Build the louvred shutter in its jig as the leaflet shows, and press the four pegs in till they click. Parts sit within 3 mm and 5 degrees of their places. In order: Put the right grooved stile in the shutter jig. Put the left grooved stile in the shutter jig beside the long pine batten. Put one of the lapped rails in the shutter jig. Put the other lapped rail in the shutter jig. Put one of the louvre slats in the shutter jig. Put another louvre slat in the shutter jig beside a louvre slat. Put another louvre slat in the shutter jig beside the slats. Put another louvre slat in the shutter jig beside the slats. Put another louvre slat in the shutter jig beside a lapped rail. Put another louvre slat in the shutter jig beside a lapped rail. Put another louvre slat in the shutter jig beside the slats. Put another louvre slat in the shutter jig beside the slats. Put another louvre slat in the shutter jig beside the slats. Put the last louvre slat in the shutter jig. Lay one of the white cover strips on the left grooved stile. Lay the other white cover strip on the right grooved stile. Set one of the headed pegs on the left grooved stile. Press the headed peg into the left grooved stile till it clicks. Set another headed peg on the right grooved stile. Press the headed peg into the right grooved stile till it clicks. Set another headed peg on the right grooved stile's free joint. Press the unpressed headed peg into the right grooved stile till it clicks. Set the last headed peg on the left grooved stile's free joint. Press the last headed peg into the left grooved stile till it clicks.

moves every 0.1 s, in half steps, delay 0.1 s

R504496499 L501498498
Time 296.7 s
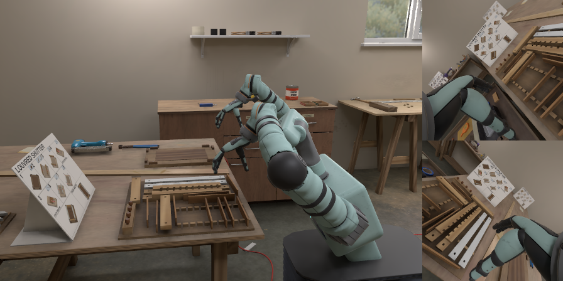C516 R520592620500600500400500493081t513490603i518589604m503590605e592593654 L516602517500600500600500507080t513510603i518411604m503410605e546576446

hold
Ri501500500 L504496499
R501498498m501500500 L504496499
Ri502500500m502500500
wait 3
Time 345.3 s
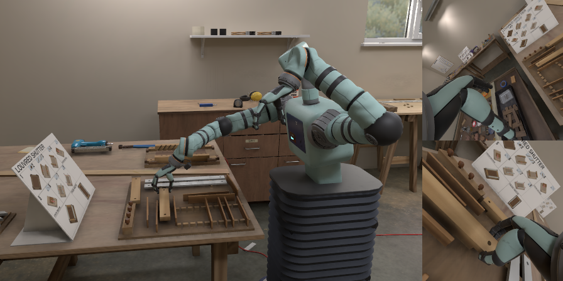C516 R452651585500600500401500487032t513516605i520561605m505561605e515600653 L543561502500600500589500546080t513510603i518411604m503410605e612558474

R499496548t500520495
R497498542
R498500532
R500500516
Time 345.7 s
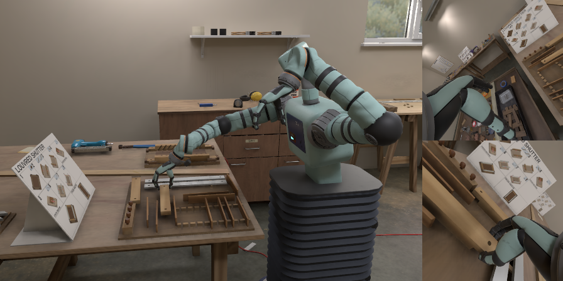C516 R451651596500600500401500487032t513516604i520561605m505561605e514601662 L543561502500600500589500546080t513510603i518411604m503410605e612558474

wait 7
R502496501
hold
hold
Rt500510498i500495499m500495499
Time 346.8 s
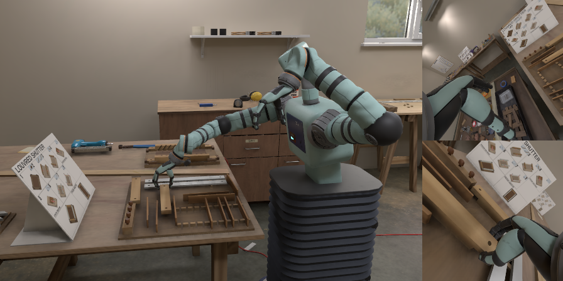C516 R451652597500600500401500487033t513515605i520561605m505561606e514602664 L543561502500600500589500546080t513510603i518411604m503410605e612558474

Rt501500500i500499500m500499500
Rt500499500i500501500m500501500
Rt500499500i500502500m500502500
R502498501t500499500i500503500m500502500
Rt500498500i500503500m500503500
Rt500496500i500504500m500504500
Rt500498500
hold
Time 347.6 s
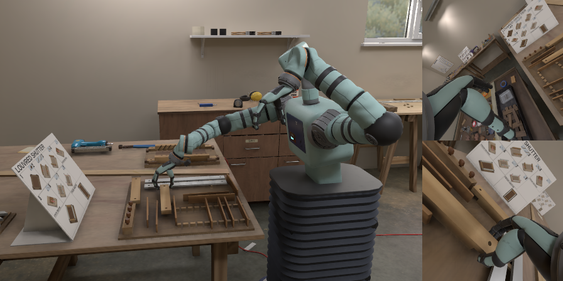C516 R451652597500600500401500487040t513512605i520565605m505565606e514602664 L543561502500600500589500546080t513510603i518411604m503410605e612558474

hold
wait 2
R502488501
R502476501
R505470488
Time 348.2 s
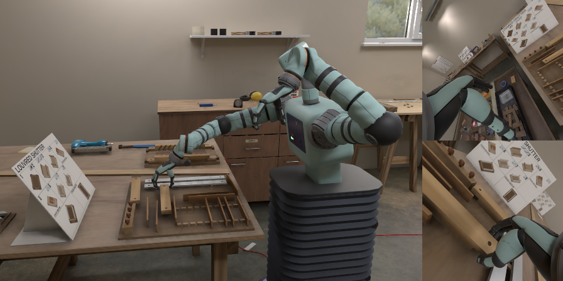C516 R451651597500600500401500487043t513511605i520567605m505567606e514601664 L543561502500600500589500546080t513510603i518411604m503410605e612558474

R508474462
R512480439
R516486423e502486425
R515490425
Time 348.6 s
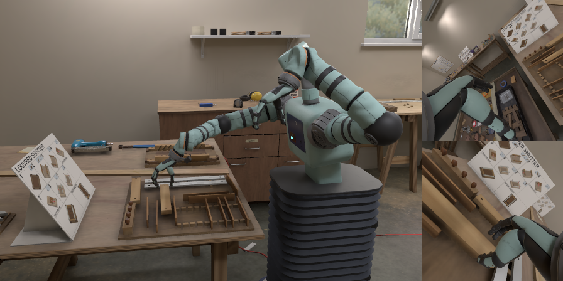C516 R452646589500600500401500487043t513511605i520567605m505567606e514599657 L543561502500600500589500546080t513510603i518411604m503410605e613558474

R512492445
R510492468
R506494490
hold
